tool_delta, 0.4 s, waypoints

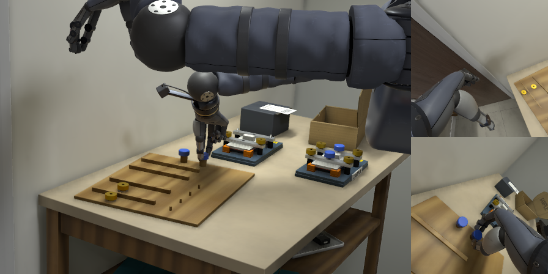R 26 536 1634, 0 100 0, 24 0 97, 24, tips 15 26 124, 23 64 126, 6 65 125, -10 40 66, -22 39 60. L -164 221 1255, 0 100 0, 95 0 -30, 96, tips 15 12 123, 21 -106 124, 4 -106 125, -13 -107 122, -28 -104 102. Base. Camera 578, 2 29 96, 100 -6 0

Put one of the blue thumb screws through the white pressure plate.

R500500500500500500484t501509498i500495499m500497499r500500498l501500498 L500500500 B500500500
